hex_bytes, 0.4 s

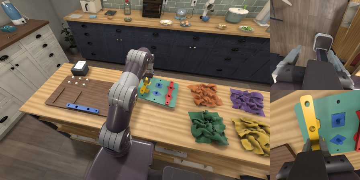R 94 651 613, 2 100 6, 93 0 -36, 29. L -416 565 -226, 0 100 0, 21 0 98, 94. Base. Head -78 51. Camera 752, 0 78 62, 100 0 0

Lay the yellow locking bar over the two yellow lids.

80A80B83A800800800C93800800800800800800000800800800800800
